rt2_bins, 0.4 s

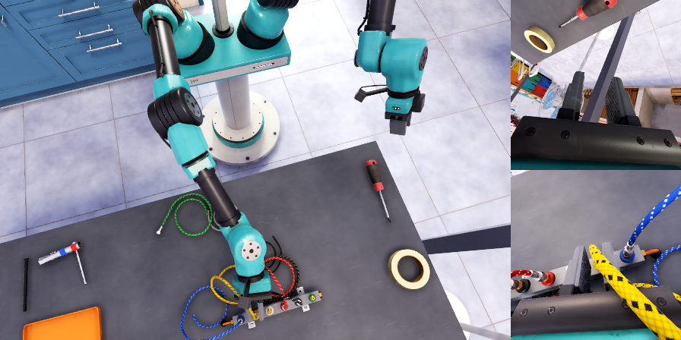R 1008 -126 918, 88 -12 -45, -13 -99 1, 18. L 645 369 1060, 51 13 -85, -63 73 -27, 30. Camera 906 -84 1769, -32 6 -95, 25 97 -2

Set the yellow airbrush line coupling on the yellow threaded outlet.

0 129 124 128 127 110 145 206 128 128 128 128 128 128 173
